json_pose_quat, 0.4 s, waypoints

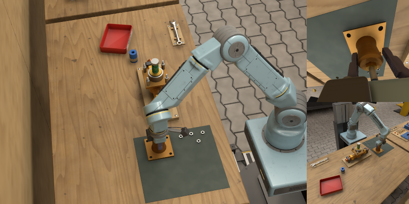R 562 39 53, -1 -1 -100, 1 -100 1, 53. Base. Camera 693 1013 1480, -8 -64 -77, -98 18 -5
{"arm": {"position": [0.562, 0.039, 0.053], "rotation": [0.003, 1.000, 0.003, -0.003], "gripper": 0.053}, "base": [0.000, 0.000, 0.000]}

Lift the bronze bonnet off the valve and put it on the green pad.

{"arm": {"position": [0.561, 0.041, 0.056], "rotation": [-0.001, 1.000, 0.003, -0.003], "gripper": 0.060}}
